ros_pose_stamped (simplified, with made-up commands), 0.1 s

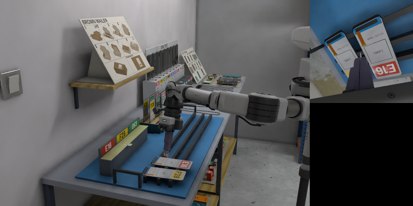R 777 -10 112, 16 21 -96, -56 -79 -27, 0. Camera 894 1137 632, -6 -96 -28, -100 6 -1
pose: {position: {x: 0.7774, y: -0.0099, z: 0.1117}, orientation: {x: -0.944, y: 0.302, z: -0.047, w: 0.127}}
gripper: {position: 0.0000}

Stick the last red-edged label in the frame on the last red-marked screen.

pose: {position: {x: 0.7622, y: -0.0120, z: 0.0968}, orientation: {x: -0.969, y: 0.215, z: -0.025, w: 0.121}}
gripper: {position: 0.0005}
